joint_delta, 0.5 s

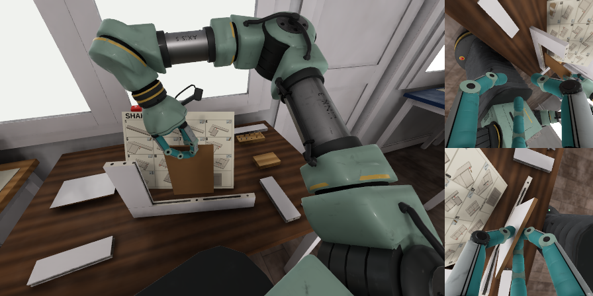R joints 122 24 -102 100 -110 135 52, 419 -153 272, -14 -31 -94, -87 50 -4, 1, tips 0 -15 146, 4 1 145, -5 2 145. L joints 102 66 -62 106 -90 120 -12, 386 262 340, 0 -57 -82, 89 -37 26, 46, tips 0 31 146, 26 -15 146, -27 -16 146. Torso joints 276. Base. Head -33 38. Camera 98 -45 544, 66 -43 -62, -54 -84 0

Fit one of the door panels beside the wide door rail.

R456413497399499479490521t500522487i473486477m525487479 L500500500500500500500499t500499500i500500500m501500500 B500500500
